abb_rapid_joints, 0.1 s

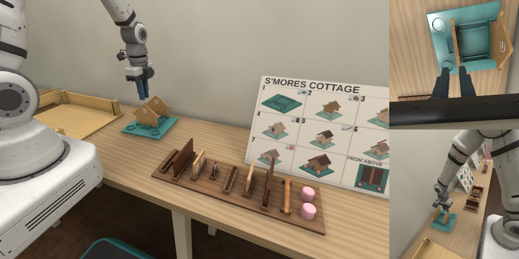R joints 3 21 125 0 34 -93, 477 -24 164, 0 0 -100, 100 -1 0, 16. Torso joints 544. Camera -109 -502 448, 78 35 -52, 40 -92 -1
MoveAbsJ [3.4,21.2,125.0,0.2,33.7,-93.2], vmax, fine, tool0;
g_MoveTo 15.7;
Set_torso [544.3];

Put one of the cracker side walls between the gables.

MoveAbsJ [7.5,19.5,127.0,0.2,33.4,-88.8], vmax, fine, tool0;
g_MoveTo 18.1;
